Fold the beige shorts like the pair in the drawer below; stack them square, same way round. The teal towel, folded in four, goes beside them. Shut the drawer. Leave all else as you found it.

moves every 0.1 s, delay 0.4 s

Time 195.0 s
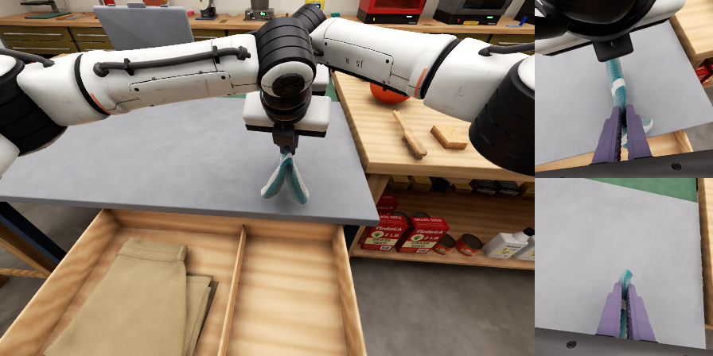C543 R520571393501582557600500499008e566519294 L517571354510584554598500482009e436523307 E506543

hold
hold
hold
hold
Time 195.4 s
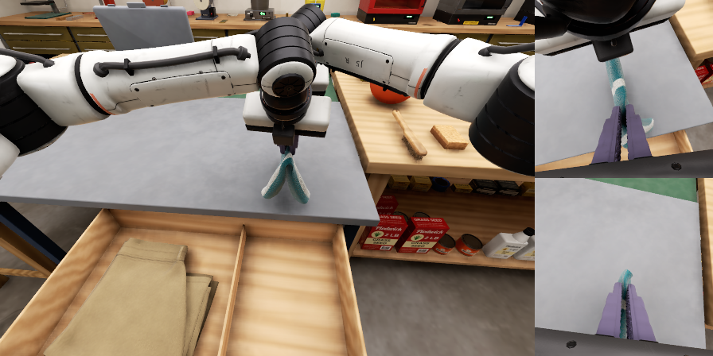C543 R520571393501582557600500499008e566519294 L517571354510584554598500482009e436523307 E506543

hold
hold
hold
hold
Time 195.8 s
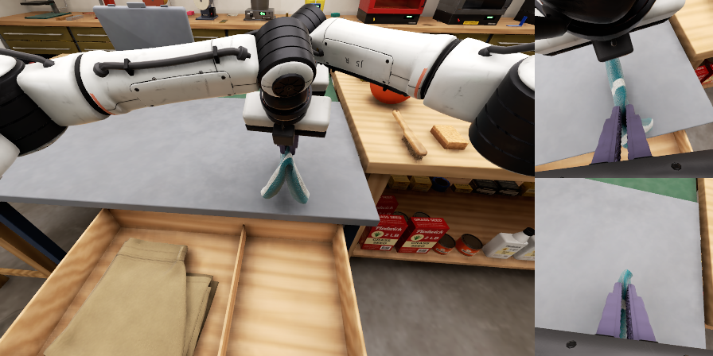C543 R520571393501582557600500499008e566519294 L517571354510584554598500482009e436523307 E506543

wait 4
R500500498 L500499497
R504499485499500498500 L503499485498500498500
R508498472497500496500e521485496 L507498471497500497500
R508497466496501496500 L508498465496500497500
